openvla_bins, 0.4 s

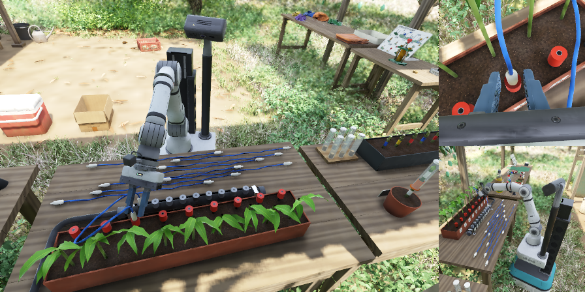R -244 187 649, -20 98 -9, -97 -19 12, 28. Base. Camera 726, 6 -77 -64

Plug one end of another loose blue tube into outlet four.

130 114 129 129 130 128 66 128 128 128
